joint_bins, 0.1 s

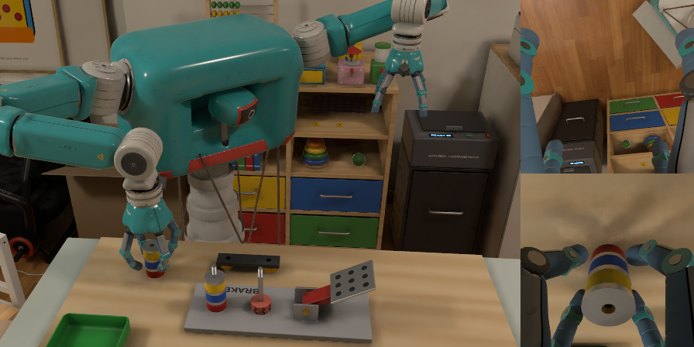R joints 86 82 -79 120 97 -80 49, 413 -317 45, 0 0 -100, 99 12 0, 46, tips 0 -30 124, 29 0 123, 0 29 123, -29 0 123. L joints 93 91 -61 126 -64 98 -31, 353 322 182, 0 0 -100, 0 -100 0, 126, tips 0 73 123, 73 0 123, 0 -73 123, -73 0 123. Torso joints 297. Camera 1215 -562 684, -75 44 -50, 52 86 -2

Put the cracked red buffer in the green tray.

133 129 132 126 134 122 127 92 128 128 128 128 128 128 128 128 128 128 128 128 128 128 128 128 128 128 128 255 128 128 128 128 128 128 128 128 128 128 128 128 128
